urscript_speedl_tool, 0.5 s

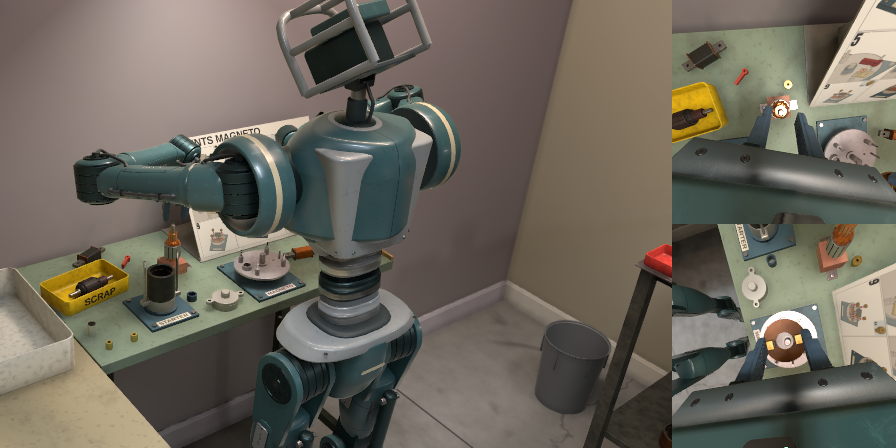R -89 904 1741, -28 93 -23, -64 0 77, 47. L -293 912 1741, -14 94 32, 92 0 39, 32. Base. Camera 1891, 5 46 89, 99 -11 0

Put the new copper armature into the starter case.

speedl(in_tool([0.000, 0.000, 0.000, 0.00, 0.00, 0.00]), a=5) # right
rq_move(168) # right
speedl(in_tool([-0.014, -0.005, 0.043, 0.01, 0.00, -0.02]), a=5) # left
rq_move(203) # left
set_base([0.000, 0.000, 0.000])
